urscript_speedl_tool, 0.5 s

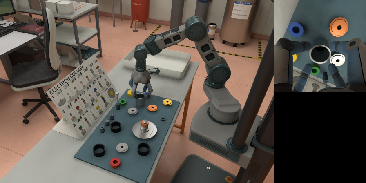R 21 791 1056, 0 100 0, -58 0 -81, 63, tips 0 -41 157, 41 0 157, 0 41 157, -41 0 157. Camera 890, 0 59 80, 100 0 0

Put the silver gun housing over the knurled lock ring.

speedl(in_tool([0.000, 0.001, 0.043, 0.00, 0.00, 0.00]), a=5)
rq_move(167)
set_thumb([0.000, 0.007, 0.000])
set_index([-0.010, 0.000, 0.000])
set_middle([0.000, -0.008, 0.000])
set_ring([0.006, 0.000, 0.000])
